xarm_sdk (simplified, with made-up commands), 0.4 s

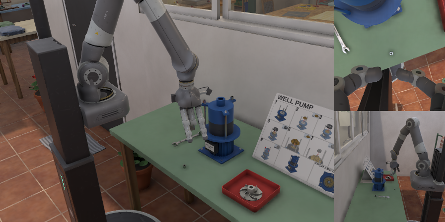R 342 -234 199, 0 0 -100, -34 -94 0, 23, tips 0 -24 158, 30 122 159, 0 22 160, -30 124 157. Camera -330 -1245 891, 44 78 -45, 85 -53 -8
arm.set_servo_cartesian([341.9, -234.2, 199.4, -179.9, -0.1, -19.7])
arm.set_gripper_position(127)
arm.move_thumb(0.0, -24.3, 157.6)
arm.move_index(30.3, 122.1, 159.3)
arm.move_middle(0.0, 21.7, 160.1)
arm.move_ring(-30.3, 124.5, 157.3)

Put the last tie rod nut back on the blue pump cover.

arm.set_servo_cartesian([314.1, -235.3, 106.7, -180.0, -0.4, -17.7])
arm.set_gripper_position(129)
arm.move_thumb(0.0, -24.2, 157.7)
arm.move_index(30.3, 126.0, 156.4)
arm.move_middle(0.0, 22.4, 160.0)
arm.move_ring(-30.3, 124.0, 158.0)
